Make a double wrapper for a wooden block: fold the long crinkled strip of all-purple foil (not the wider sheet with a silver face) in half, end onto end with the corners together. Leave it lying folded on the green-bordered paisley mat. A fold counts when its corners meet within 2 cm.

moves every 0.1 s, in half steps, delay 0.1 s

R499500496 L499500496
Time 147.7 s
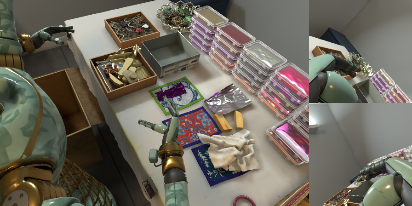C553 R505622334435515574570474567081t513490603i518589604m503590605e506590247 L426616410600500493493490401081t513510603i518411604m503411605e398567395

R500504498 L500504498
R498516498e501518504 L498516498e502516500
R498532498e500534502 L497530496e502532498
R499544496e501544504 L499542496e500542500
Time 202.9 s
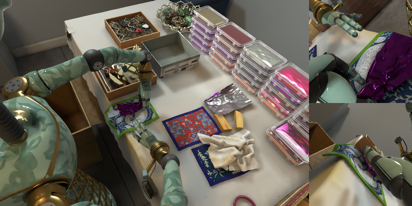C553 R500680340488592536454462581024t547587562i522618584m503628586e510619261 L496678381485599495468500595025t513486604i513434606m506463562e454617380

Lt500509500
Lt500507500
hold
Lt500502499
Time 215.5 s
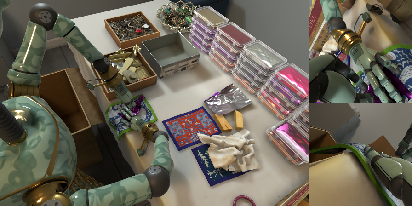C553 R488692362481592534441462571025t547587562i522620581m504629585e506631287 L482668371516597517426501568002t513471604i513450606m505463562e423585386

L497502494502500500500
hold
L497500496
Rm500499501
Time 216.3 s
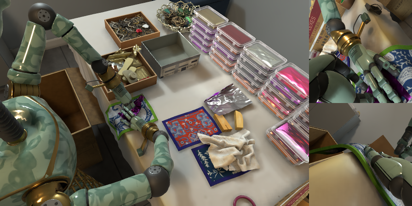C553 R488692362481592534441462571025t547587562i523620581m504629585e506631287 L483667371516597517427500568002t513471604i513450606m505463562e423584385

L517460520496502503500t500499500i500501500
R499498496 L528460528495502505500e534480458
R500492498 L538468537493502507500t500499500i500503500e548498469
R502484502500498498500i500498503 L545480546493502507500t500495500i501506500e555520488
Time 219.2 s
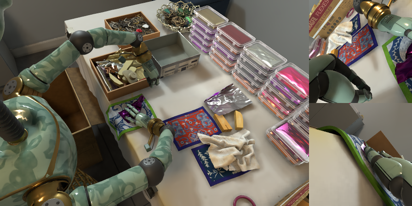C553 R493692366479592532437462567026t547587562i522621580m504630585e502634293 L505663396505600504429500570000t512466604i515457606m506463558e447601382

Ri500499502 L471496468495502505500t500520500i498479500m500500505
Rm500498503 L466496463493502507500i499484499
Ri500498503 L466504465493502507500t500508500
Rm500497503 L471514470495502507500
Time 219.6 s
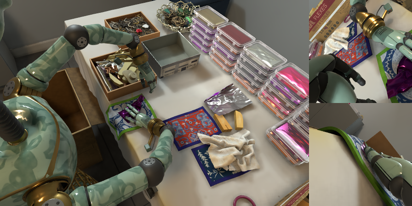C553 R493692366479592532437462567026t547587562i522622580m503630585e502634293 L499663390501600500430501571022t512485604i513437606m506463563e444595381

Ri500498502m501499501 L480522477497500505500t501500500
Ri500499501m501498501 L488526486496500503500i500501500
L491528491i500501500
Ri500498502m500497502 L493524493
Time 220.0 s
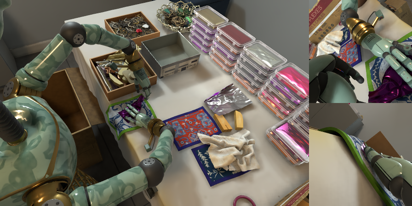C553 R493692366479592532437462567026t547587562i522621580m504629585e502634293 L496668386498600497430501571024t513486604i513435605m506463563e444595381

Ri500497503 L497516496i500501500
L497510496
Rm500497503
Rm500498503
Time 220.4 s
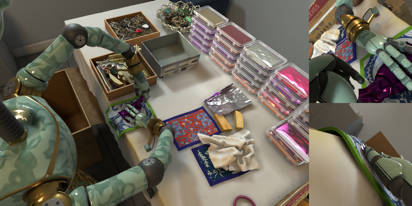C553 R492692366479592532437462567025t547587562i522621581m504628585e502634293 L495671385498600497430501571023t513486604i513436605m506463563e444596382

hold
Ri501497503m500498503
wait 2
L500500498
hold
L500500498
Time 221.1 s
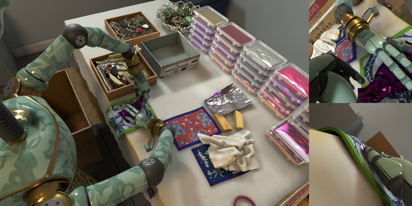C553 R493692366479592533437462567025t547587562i523620581m504628586e502634293 L495671386498600497430501571023t513486604i513436605m506463563e444597382

hold
Ri500497503m500498502
Lt500498500i500503500
Rm500499502 Lt500495500i500505500
Ri500498504 Li500505500
Lt500496500i500505500
Lt500496500i500505500
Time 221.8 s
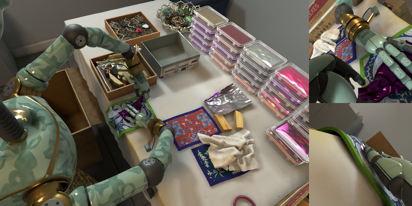C553 R493692366479592533437462567025t547587562i523621581m504629586e502634293 L495671386498600497430501571017t513482604i513441605m506463563e444597382

Lt500496500i500505500
Rm500499501 Lt500496500i500505500
Lt500496500i500505500
Lt499496500i500506500
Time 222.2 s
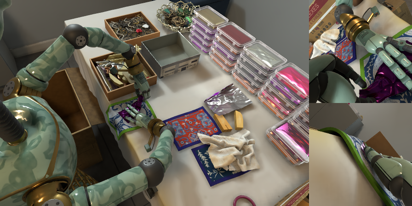C553 R493691366479592533437461567025t547587562i523621581m504629586e502634293 L495671386498600497430501571009t513477605i513447606m506463563e444597382

Ri500497503m501499500 Lt500496500i501506500
Lt500495500i501506500
Lt500495500i501506500
Lt500495500i501506499
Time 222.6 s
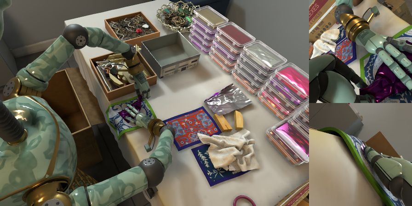C553 R493692366479592533437462567025t547587562i523621581m504629585e502634293 L495671386498600497430501571001t513472605i514454606m506463563e444597382

Rm500499501 Lt500495500i501506498
Lt500495500i501505498
Lt500494500
Ri500496503 Lt500493498i500505498m500500499
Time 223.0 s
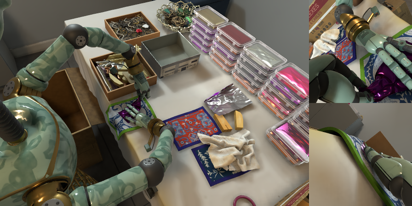C553 R493692366479592533437462567025t547587562i523621581m504629585e502634293 L495671386498600497430501571000t513471606i515459605m506463563e444597382

Lt501489497i501508497m500500497
hold
Ri500496504 Lm500500497
Ri500496505 Lm500500497
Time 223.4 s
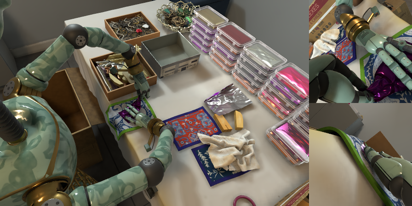C553 R492692366479592532437462567025t547587562i523620581m504628585e502634293 L495671386498600497430501571000t512470606i515459605m506463560e444597382

Rm499500501
Lm500500497
Ri500497504
hold
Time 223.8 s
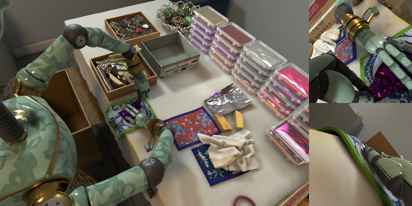C553 R493692366479592533437462567025t547587562i523621581m503629586e502634293 L495671386498600497430501571000t512470606i515459605m506463556e444597382

Rm500499501
hold
Ri500496504
L497496494502500500500
L495494493502500498500
L492492487503500495500
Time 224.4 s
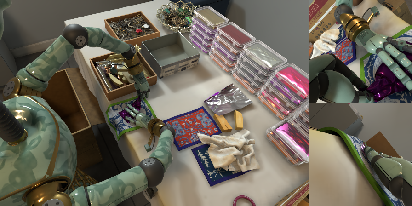C553 R493691366479592533437461567025t547587562i522620581m503629586e502634293 L495671385498600498430500571000t512470606i515459605m506463556e444596382

L489490483505500495500
L489488479507500493500
L487488478507498493500
L485492478507498493500
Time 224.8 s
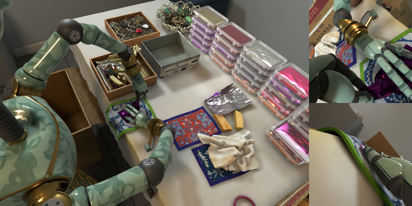C553 R492691366479592533437461567025t547587562i522620581m503629586e502634293 L494669382503600502430501571000t512470606i515459605m506463556e440590381

L485494478507500493500
Rm501499501 L484494476507498493500
L482496476507498493500
L482498476509498493500
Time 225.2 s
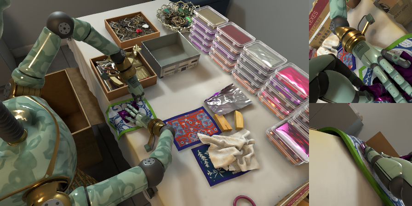C553 R492691366479592533437461567025t547587562i522620581m504629586e502634293 L490667378508599508429501570000t512470606i515459605m506463556e434585381

L482500476509498493500
L483502478509498491500
L483504478509498491500
L485504478507498493500
